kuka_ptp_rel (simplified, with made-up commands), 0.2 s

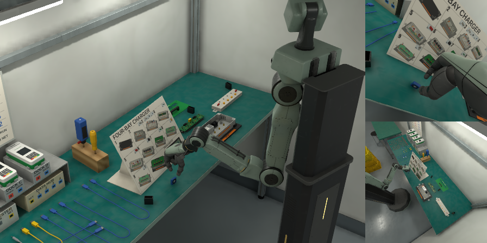R joints -43 -3 123 -19 -88 26, 440 269 69, 1 -1 -100, 98 20 1, 15, tips 20 32 149, 20 80 150, 8 52 90, -13 48 80. Torso joints 652. Base. Camera -993 1283 1428, 68 -50 -53, -59 -81 0

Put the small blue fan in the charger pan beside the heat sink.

PTP_REL {A1 -0.60, A2 -0.55, A3 -1.41, A4 0.07, A5 1.67, A6 0.65}
